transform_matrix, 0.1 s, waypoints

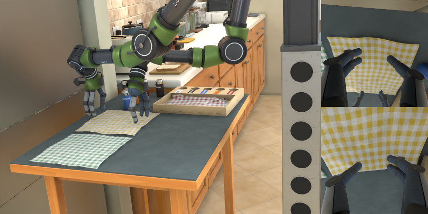R 476 5 30, 0 0 -100, -3 -100 0, 58, tips 0 -38 146, 12 37 147, -12 37 146. L 660 5 48, 1 1 -100, -3 -100 -1, 57, tips 0 38 145, 12 -37 147, -12 -36 146. Base. Camera -188 1393 525, 37 -88 -29, -93 -36 -9
right matrix: 0.999 -0.034 0.001 0.476 -0.034 -0.999 -0.002 0.005 0.001 0.002 -1.000 0.030; gripper: 0.058; thumb: 0.000 -0.038 0.146; index: 0.012 0.037 0.147; middle: -0.012 0.037 0.146
left matrix: 1.000 -0.029 0.008 0.660 -0.029 -1.000 0.006 0.005 0.008 -0.007 -1.000 0.048; gripper: 0.057; thumb: 0.000 0.038 0.145; index: 0.012 -0.037 0.147; middle: -0.012 -0.036 0.146
base: 0.000 0.000 0.000

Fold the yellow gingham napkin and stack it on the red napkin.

right matrix: 1.000 -0.024 0.003 0.476 -0.024 -1.000 0.003 0.004 0.003 -0.003 -1.000 0.019; thumb: 0.000 -0.039 0.146; middle: -0.012 0.037 0.147
left matrix: 1.000 -0.029 0.008 0.659 -0.029 -1.000 0.006 0.005 0.007 -0.007 -1.000 0.047; middle: -0.012 -0.037 0.146
